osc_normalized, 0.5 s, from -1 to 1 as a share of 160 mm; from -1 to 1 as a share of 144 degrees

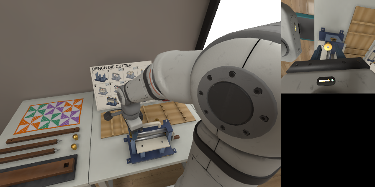R 365 92 982, 0 0 -100, 97 23 0, 45. Base. Camera 7 132 1500, 76 -16 -63, -21 -98 0

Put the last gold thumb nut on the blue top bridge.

[0.271, -0.289, 0.226, -0.001, -0.001, 0.281, 0.18, 0.000, 0.000, 0.000]
